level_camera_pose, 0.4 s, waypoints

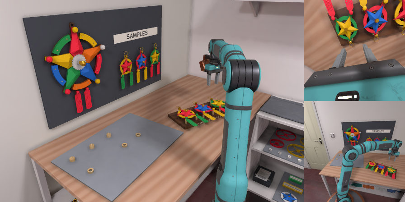R 371 532 1341, 0 100 0, -88 0 -47, 51. Camera 708, 0 44 90, 100 1 0
R593633585500600500412500453051

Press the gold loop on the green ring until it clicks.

R585620571500600500413500450110
